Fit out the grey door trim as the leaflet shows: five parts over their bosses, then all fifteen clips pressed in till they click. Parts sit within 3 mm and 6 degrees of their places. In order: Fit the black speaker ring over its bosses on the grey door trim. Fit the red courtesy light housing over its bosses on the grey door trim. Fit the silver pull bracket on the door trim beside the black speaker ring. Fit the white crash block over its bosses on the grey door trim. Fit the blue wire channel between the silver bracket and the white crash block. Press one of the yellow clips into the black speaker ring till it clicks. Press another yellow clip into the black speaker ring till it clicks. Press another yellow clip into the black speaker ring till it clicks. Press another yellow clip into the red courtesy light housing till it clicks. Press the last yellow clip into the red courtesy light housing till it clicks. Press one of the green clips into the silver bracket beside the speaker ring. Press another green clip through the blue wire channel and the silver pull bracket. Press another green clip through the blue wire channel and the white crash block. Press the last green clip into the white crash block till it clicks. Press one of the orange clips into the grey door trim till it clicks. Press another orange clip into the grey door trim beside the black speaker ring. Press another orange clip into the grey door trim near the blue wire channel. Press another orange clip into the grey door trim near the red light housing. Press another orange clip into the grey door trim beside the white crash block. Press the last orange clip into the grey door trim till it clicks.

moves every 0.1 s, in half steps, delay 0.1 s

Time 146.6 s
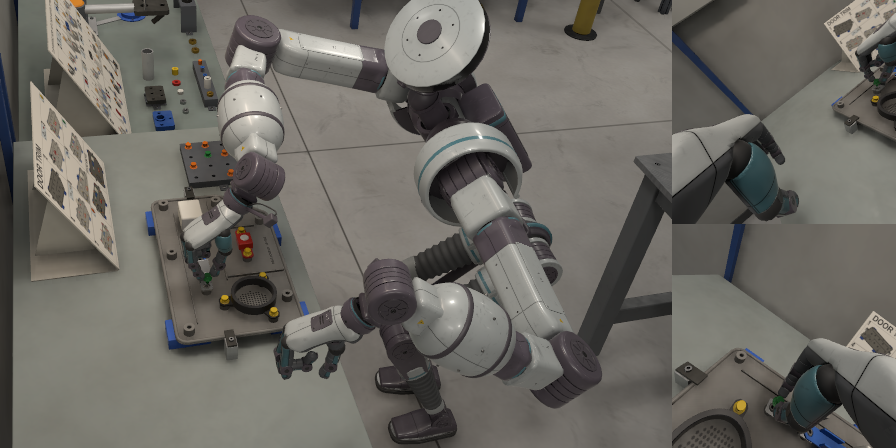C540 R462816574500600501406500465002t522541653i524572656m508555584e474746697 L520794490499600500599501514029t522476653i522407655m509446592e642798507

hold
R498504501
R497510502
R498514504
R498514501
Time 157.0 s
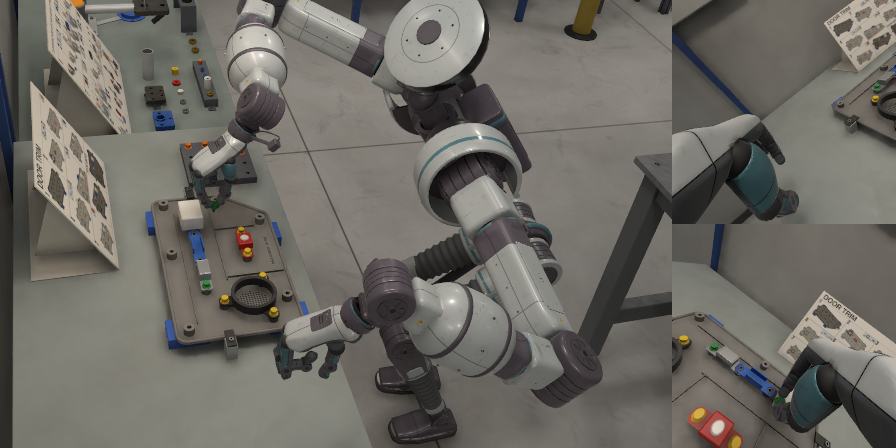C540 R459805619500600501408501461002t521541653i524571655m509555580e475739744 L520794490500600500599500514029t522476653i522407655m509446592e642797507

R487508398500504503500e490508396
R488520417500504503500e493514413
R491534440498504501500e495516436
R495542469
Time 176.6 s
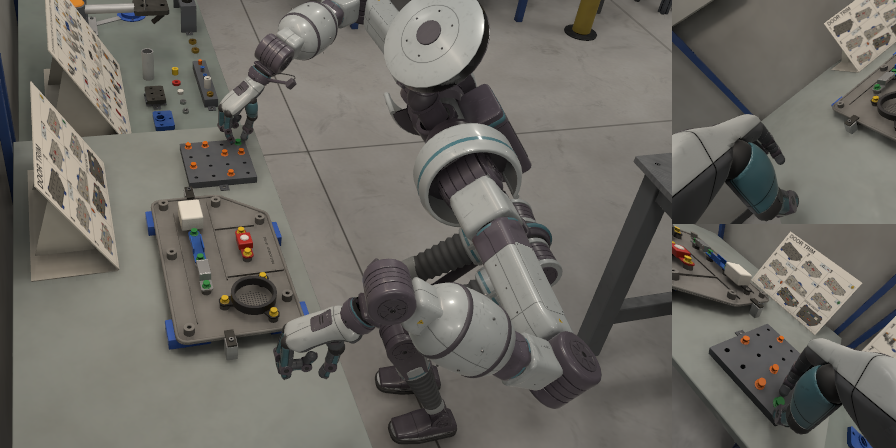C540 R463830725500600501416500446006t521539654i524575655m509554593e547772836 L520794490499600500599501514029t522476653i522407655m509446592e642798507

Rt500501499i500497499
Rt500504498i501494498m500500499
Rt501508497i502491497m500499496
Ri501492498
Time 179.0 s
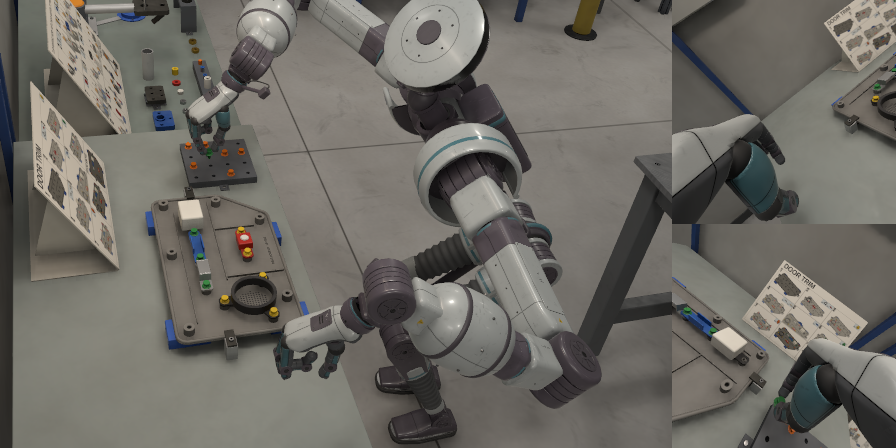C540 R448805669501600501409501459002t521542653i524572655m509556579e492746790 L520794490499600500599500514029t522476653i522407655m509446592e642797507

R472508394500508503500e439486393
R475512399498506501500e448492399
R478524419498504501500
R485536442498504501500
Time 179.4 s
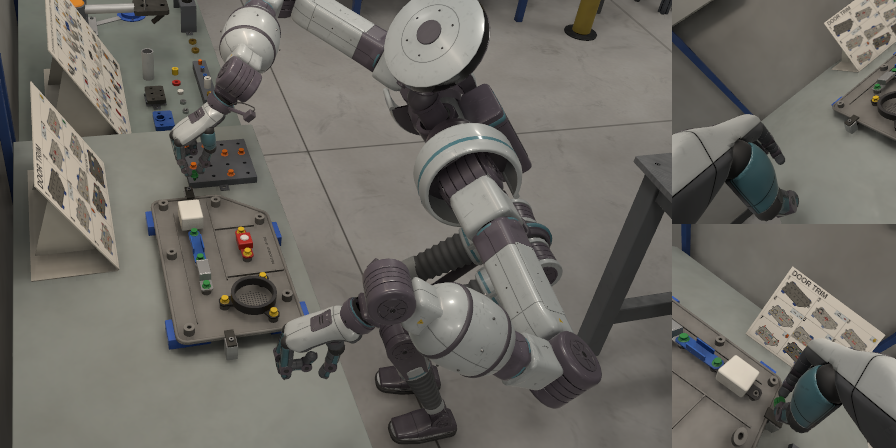C540 R443807650500600501407501463002t521542653i524572655m509556579e483744774 L520794490500600500599500514029t522476653i522407655m509446592e642797507

R491540472
R497538492
R500526500
R501514502
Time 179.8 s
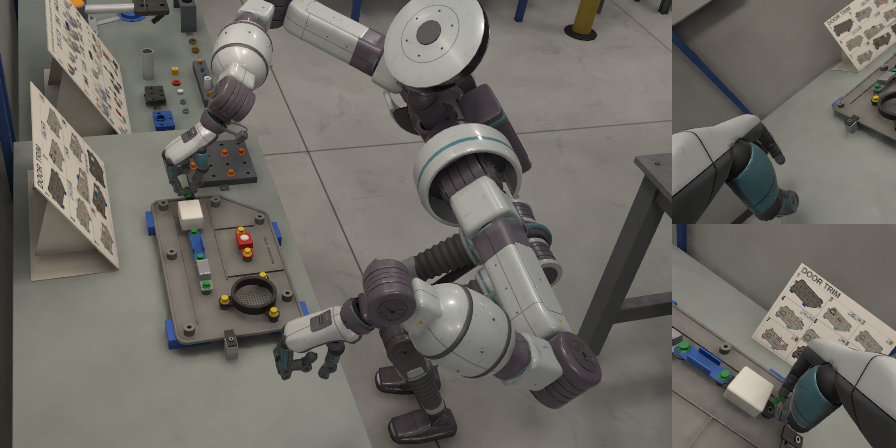C540 R441814642500600501406500465002t521542653i524572655m509556579e478748766 L520794490499600500599501514029t522476653i522407655m509446592e642798507

hold
hold
hold
hold
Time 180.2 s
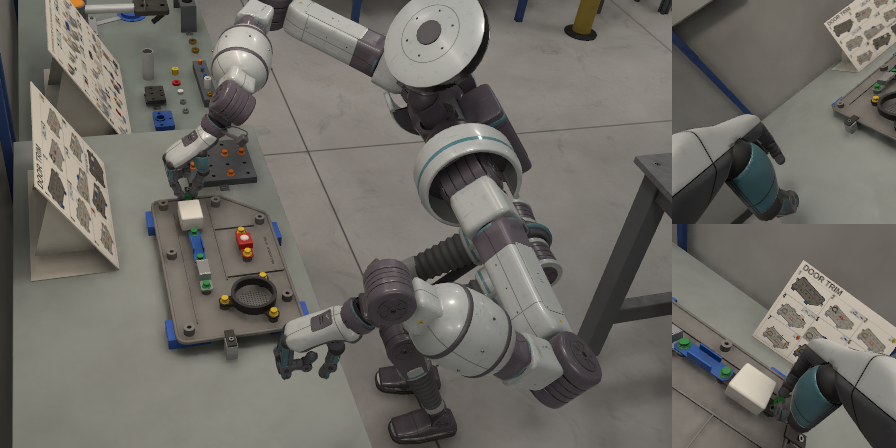C540 R441816642500600500406500465002t521542653i524572655m509556579e478749766 L520794490499600500599501514029t522476653i522407655m509446592e642798507

R500506500
R500512500501500502500e499496496
R500516500
R500512500
R500516500
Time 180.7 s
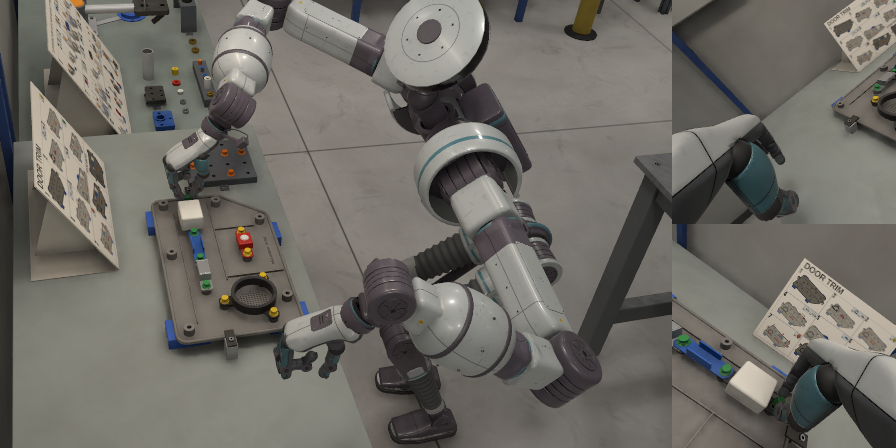C540 R441818642499600501406499465002t521542653i524572655m509556579e478749765 L520794490499600500599501514029t522476653i522407655m509446592e642797507

R500516500
R500518500
R500516500
R500510500
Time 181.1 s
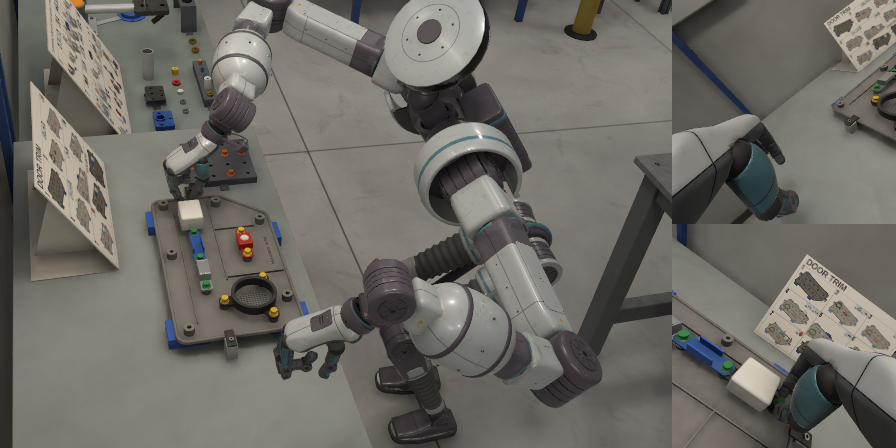C540 R441821642499600501406499465002t521542653i524572655m509556579e477751765 L520794490499600500599501514029t522476653i522407655m509446592e642797507

hold
hold
R500506500t502509498i501490497
R500512500t503516495i503483493m500500501
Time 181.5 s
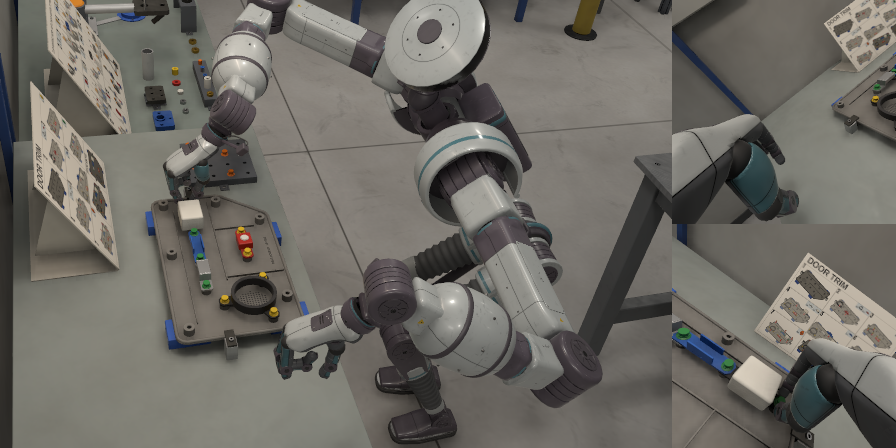C540 R441822642499600501406499465002t521542653i524572655m509556579e477751765 L520794490499600500599501514029t522476653i522407655m509446592e642797507

R500522500t503523492i504477490
R500530500t504523492
R500530500t504523492m500500499
R501524502t503523492
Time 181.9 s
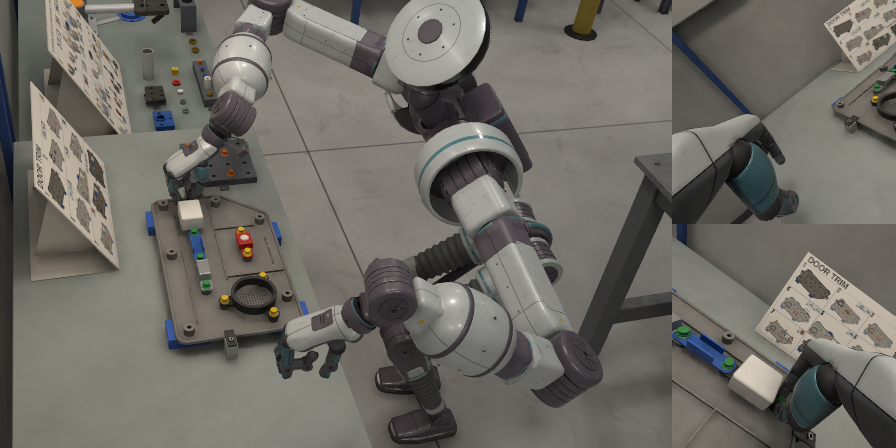C540 R441823642498600500406499465000t521542653i524570654m509556580e477753765 L521793490499600500599501514029t522476653i522407655m509446592e642797507

R501512502e502498499
R500500500e502490499
R500492500
R501488502
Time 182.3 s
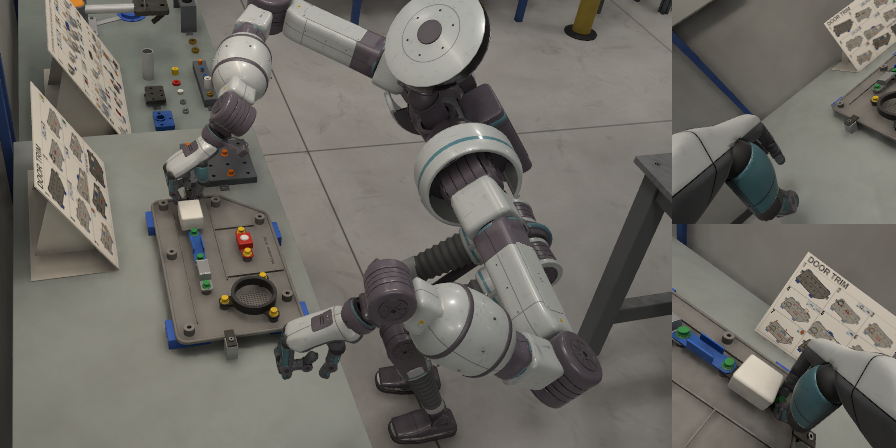C540 R441823642499600501406499465000t521542653i524570654m509556579e477752765 L520794490499600500599501514029t522476653i522407655m509446592e642798507

R501488502
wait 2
R500492500t501512496i502488496
Rt500499500i500499500
Ri500501500
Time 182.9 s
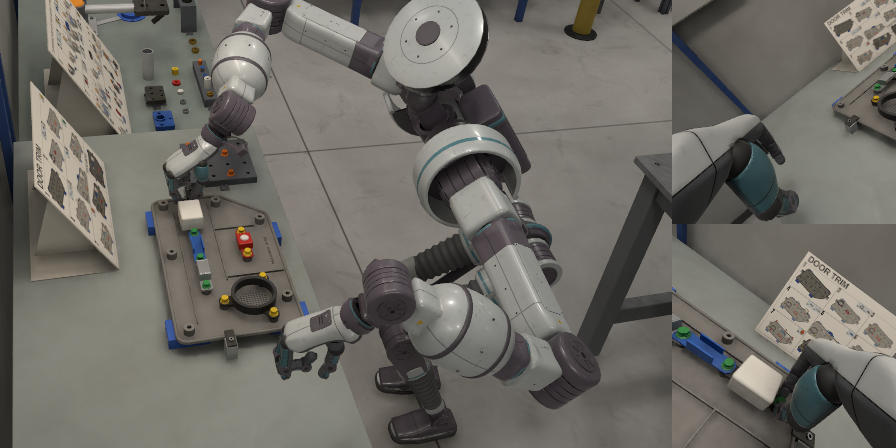C540 R441822642499600501406500465001t521542653i524571655m509556579e477751765 L520794490499600500599501514029t522476653i522407655m509446592e642798507

hold
R501494502t500499500i500500499
R500490500i500501500
R500480500t500495500i499505500m500500501
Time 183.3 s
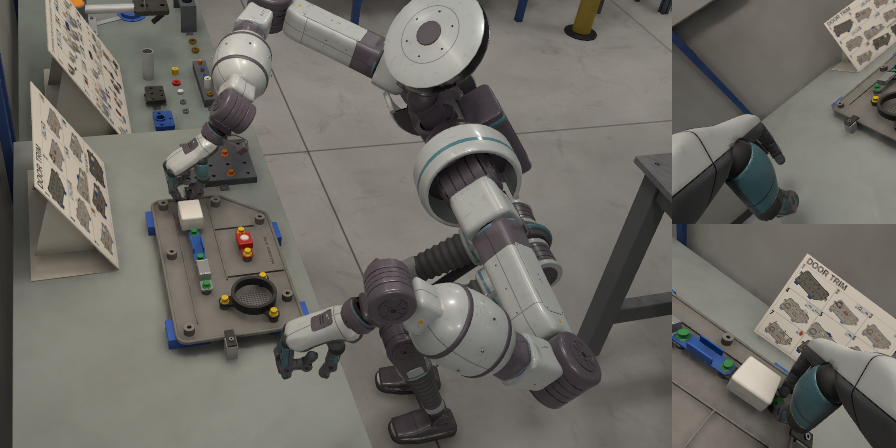C540 R441821642499600501406499465003t521541653i524572655m509556579e478751765 L520794490499600500599501514029t522476653i522407655m509446592e642798507

R500470500t501493500i499509500m500501504
R501456502t501495500m500500506e507476502
R504444509500496500500t500498500m500499509e513468515
R516446535500490500500i500502500e526474545
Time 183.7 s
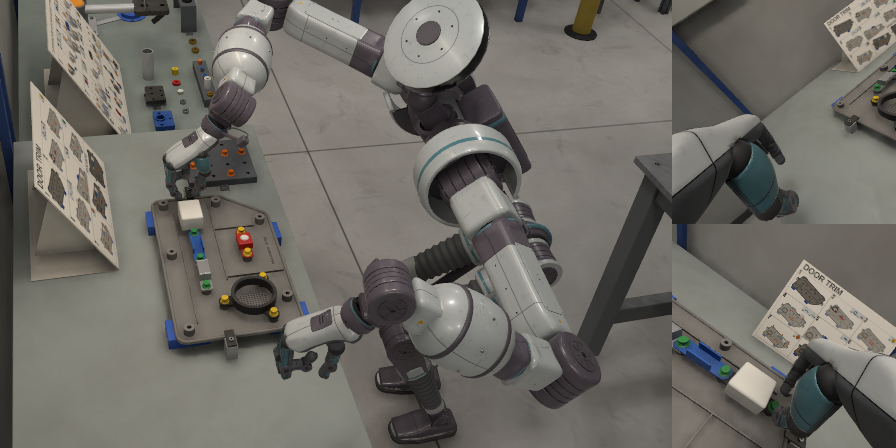C540 R441815642499600501406499465013t522534653i523580654m509556583e478748766 L520794490499600500599501514029t522476653i522407655m509446592e642798507

R529458563500484500500m499501504e537490574
R536476586499480498500m499500503e549506600
R540488595499478498500e557514605
R542500598500478497500e565520611
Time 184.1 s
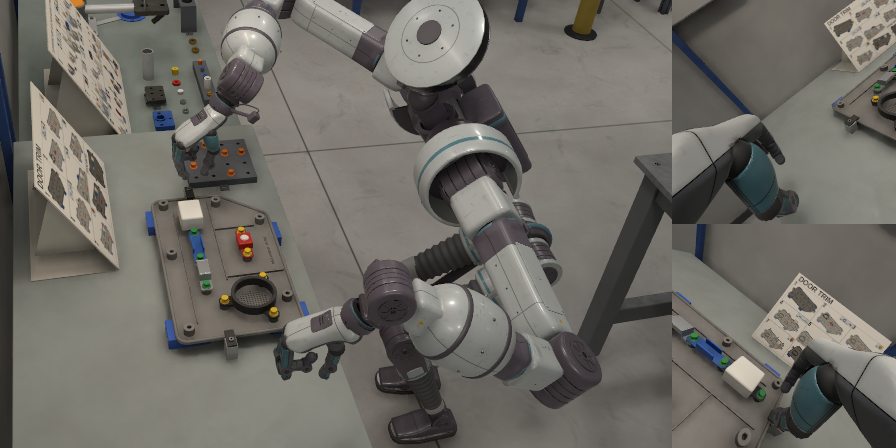C540 R446806653499600500410499456014t521534653i523582654m508555590e485745779 L520794490499600500599501514029t522476653i522407655m509446592e642798507

R544502597502480499500m500500502e569522603
R543512595502480499500e574530604
R542524594500478497500e577542598
R537540584500480497500e573544586
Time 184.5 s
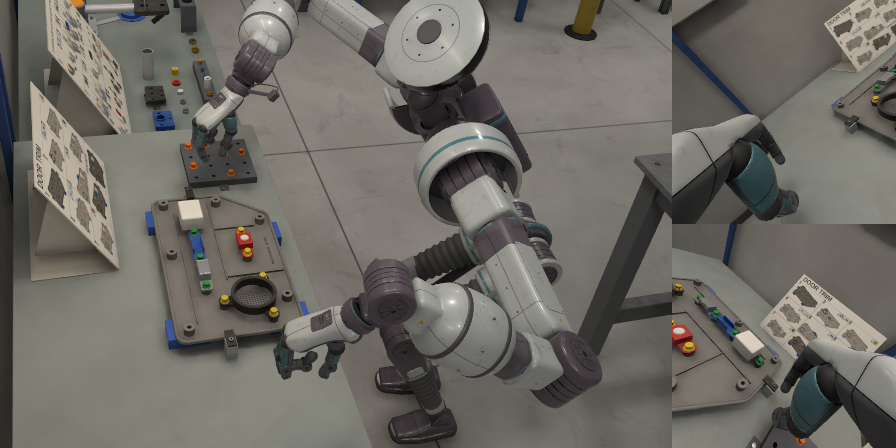C540 R455807672498600501418499443014t521534653i523582654m508555592e499750801 L520794490499600500599501514029t522476653i522407655m509446592e642798507

R531550569499482498500e564542567
R523558548500484497500e547536550
R514558529500488497500
R505550514
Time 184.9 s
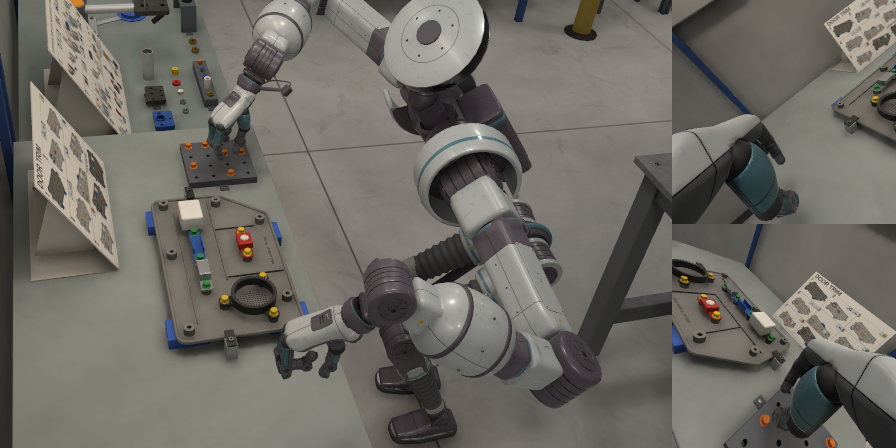C540 R462816687499600500426499432014t521534653i523582654m508555593e512759816 L520794490499600500599501514029t522476653i522407655m509446592e642798507

R502540506500498500500
R500522500500498500500
R500510500
R500504500
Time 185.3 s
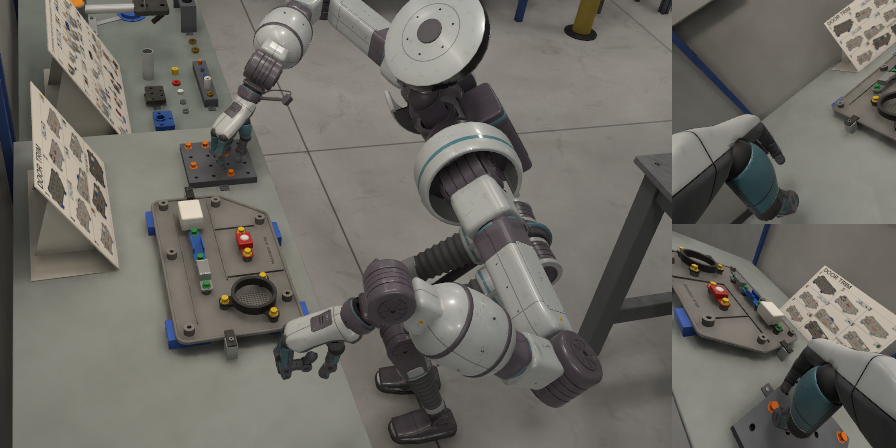C540 R462825689499600500429500430014t521534653i523582654m508555593e514763817 L520794490499600500599501514029t522476653i522407655m509446592e642797507

hold
hold
R500516500t500503500i500498500
R501530502t500504500i500497500
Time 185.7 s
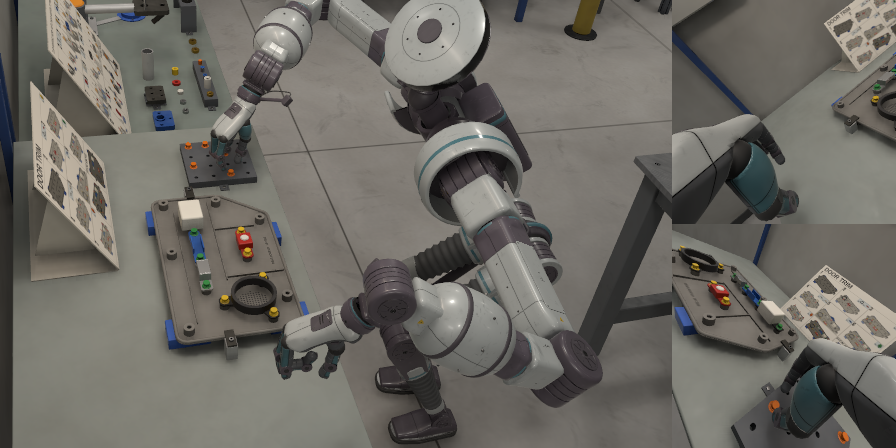C540 R462825689499600500429500430014t521534653i523582654m508555593e514763817 L520794490499600500599501514029t522476653i522407655m509446592e642797507

R503534500t500504500i500497500
R500524500t500504500i500496500
Rt500504500i500496500
R500504500
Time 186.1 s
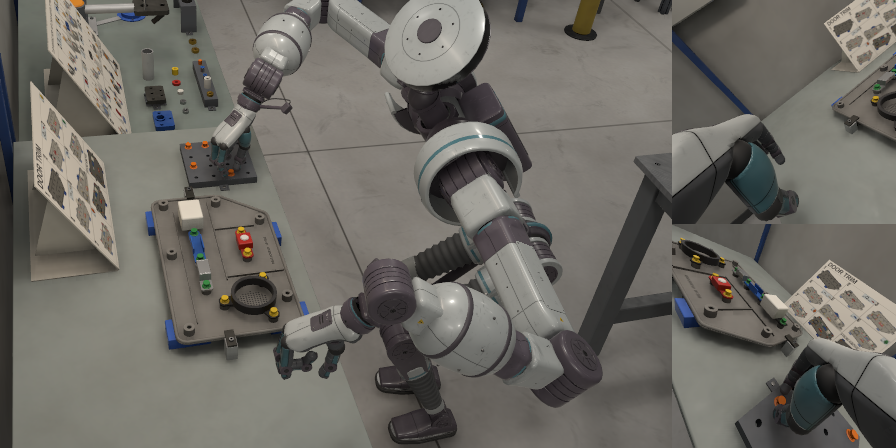C540 R462831689499600500429500430007t521539653i524578655m508555593e513765817 L520794490499600500599501514029t522476653i522407655m509446592e642797507

Rt500504500i501496500
Ri501495500
Rt500499500
Rt500500499i500499500
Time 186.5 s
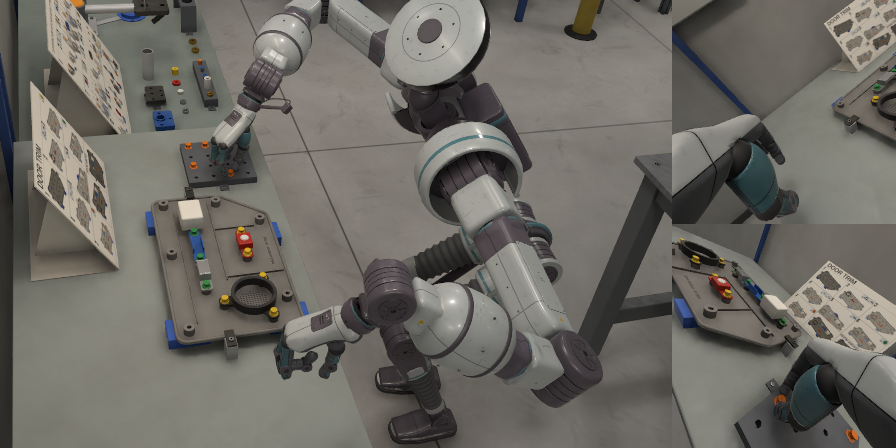C540 R462830689499600500429499430003t522542653i524576655m508555593e514765817 L520794490499600500599501514029t522476653i522407655m509446592e642797507

Rt500504499i500496499m500500499
R501500502t501508498i501493498m500499496e499490498
R501494502
R501476502502500499500i501493498m500500496
